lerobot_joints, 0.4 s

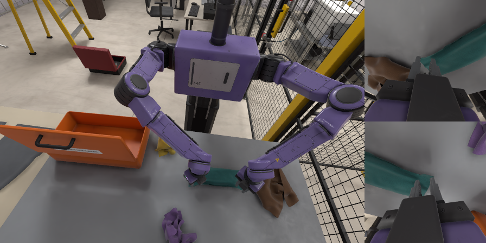R joints 101 8 52 88 -57 -64 47, 477 -12 896, 0 0 -100, 66 -75 0, 25. L joints 108 39 43 105 -66 -62 32, 471 203 898, -1 0 -100, -67 -74 1, 25. Torso joints 837. Base. Camera 748 -62 1657, -62 -5 -78, -14 99 4
{"right_j1.pos": 101.3, "right_j2.pos": 8.3, "right_j3.pos": 51.8, "right_j4.pos": 87.7, "right_j5.pos": -57.1, "right_j6.pos": -64.0, "right_j7.pos": 46.8, "right_grip.pos": 27, "left_j1.pos": 108.2, "left_j2.pos": 39.1, "left_j3.pos": 42.8, "left_j4.pos": 104.7, "left_j5.pos": -66.1, "left_j6.pos": -62.0, "left_j7.pos": 31.9, "left_grip.pos": 27, "t1.pos": 836.7, "forward.pos": 0.0, "left.pos": 0.0, "turn_left.pos": 0.0}

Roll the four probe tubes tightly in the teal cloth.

{"right_j1.pos": 104.1, "right_j2.pos": 6.2, "right_j3.pos": 49.4, "right_j4.pos": 86.9, "right_j5.pos": -53.2, "right_j6.pos": -62.2, "right_j7.pos": 63.3, "right_grip.pos": 32, "left_j1.pos": 111.0, "left_j2.pos": 37.3, "left_j3.pos": 40.4, "left_j4.pos": 104.6, "left_j5.pos": -63.5, "left_j6.pos": -60.3, "left_j7.pos": 49.5, "left_grip.pos": 32, "t1.pos": 836.6, "forward.pos": 0.0, "left.pos": 0.0, "turn_left.pos": 0.0}
